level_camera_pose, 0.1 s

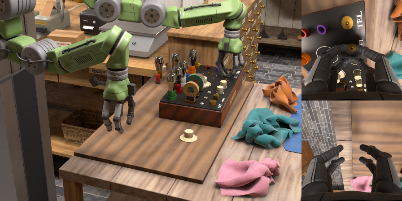R -96 670 1255, 0 100 0, 37 0 93, 40, tips 18 -28 146, 18 28 146, -18 28 146, -18 -28 146. L 303 718 1765, -4 100 -6, 85 0 -53, 15, tips 18 16 145, 18 -15 146, -18 -4 146, -18 6 146. Base. Camera 821, 0 43 90, 100 0 0
R476668564500600500537500593040t500500500i500500500m500500500r500500500 L576679691496600494585500447015t500500500i500500500m500500500r500500500 B500500500

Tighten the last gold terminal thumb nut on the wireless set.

L576679691497600494585500448002t500501500i500499500m500499500r500501500
